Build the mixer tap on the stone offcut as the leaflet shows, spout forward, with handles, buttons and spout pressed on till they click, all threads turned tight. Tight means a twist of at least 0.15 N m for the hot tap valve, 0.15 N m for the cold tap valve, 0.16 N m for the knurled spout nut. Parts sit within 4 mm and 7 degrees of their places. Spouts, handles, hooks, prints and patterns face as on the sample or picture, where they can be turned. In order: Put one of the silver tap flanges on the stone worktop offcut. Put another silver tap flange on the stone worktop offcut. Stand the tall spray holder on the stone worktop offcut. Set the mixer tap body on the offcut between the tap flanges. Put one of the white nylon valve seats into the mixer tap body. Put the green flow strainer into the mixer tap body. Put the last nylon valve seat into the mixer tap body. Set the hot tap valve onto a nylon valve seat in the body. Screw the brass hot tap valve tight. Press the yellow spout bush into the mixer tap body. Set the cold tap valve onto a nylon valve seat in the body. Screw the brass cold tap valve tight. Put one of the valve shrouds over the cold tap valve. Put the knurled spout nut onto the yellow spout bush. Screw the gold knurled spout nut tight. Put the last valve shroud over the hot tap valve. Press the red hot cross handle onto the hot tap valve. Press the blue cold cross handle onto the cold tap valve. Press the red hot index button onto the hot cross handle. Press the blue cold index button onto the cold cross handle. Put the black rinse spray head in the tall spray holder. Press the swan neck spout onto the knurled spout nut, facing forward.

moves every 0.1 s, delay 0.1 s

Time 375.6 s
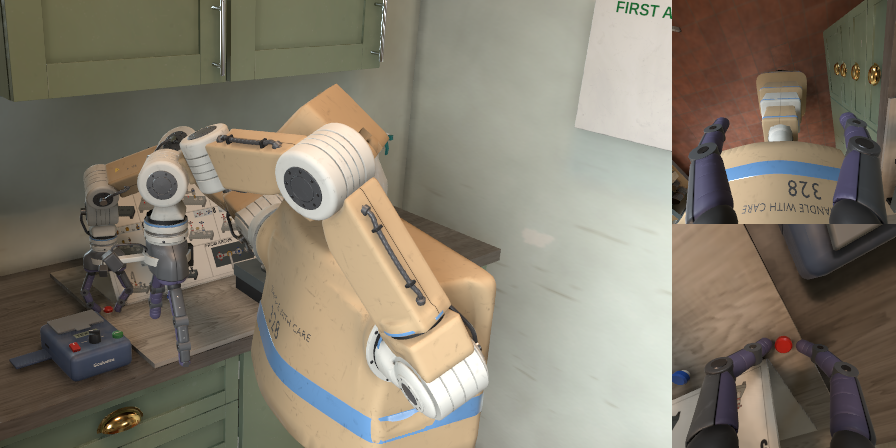C521 R380709651501600500402500481027t500478646i500522647e428613641 L447640502500600500453500588126t500575646i500426647e501567470

Rt500506500i500495500
Rt500506500i500495500
Rt500503499i500496499
Rt500507497i500489496
Rt500512494i500482492
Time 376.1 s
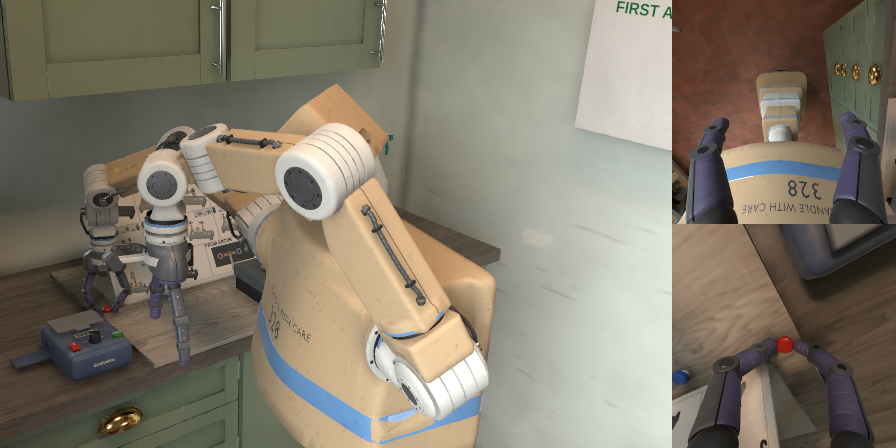C521 R380709651500600500402500481017t500484647i500518647e428613641 L447640502500600500453500588126t500575646i500426647e501567470

Rt500513494i500480491
Rt500514494i500480491
Rt500513495i500480492
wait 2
R502491499
R503482500
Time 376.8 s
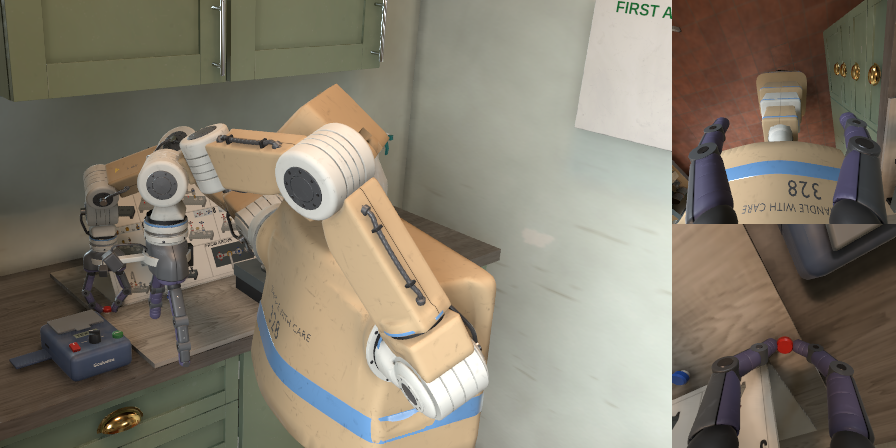C521 R380709651501600500402501481015t500485646i500517646e428613641 L446640502500600500453500588126t500575646i500426647e501567470

R505470503
R507460507499500501500
R508454510498500501500
R508456510498500500500
R506466507
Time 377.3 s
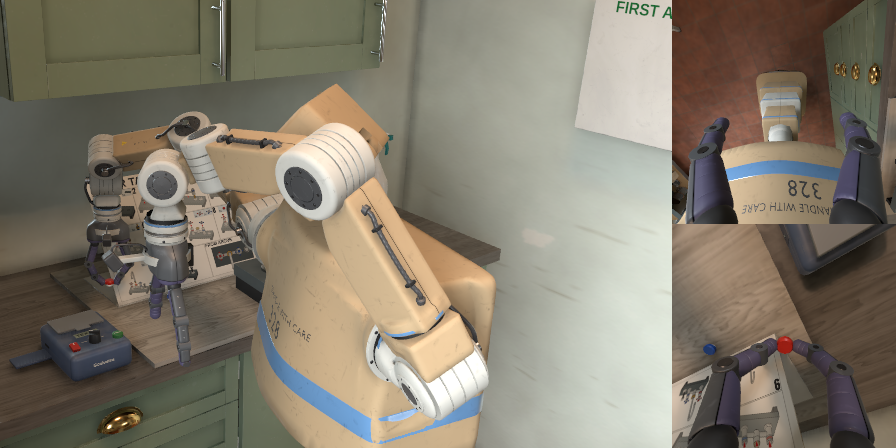C521 R381691655499600498402498481015t500485646i500517646e433605642 L447640502500600500453500588126t500575646i500426647e501567470

R504479504499500500500
R503489501
R503496500
hold
hold
B500500499
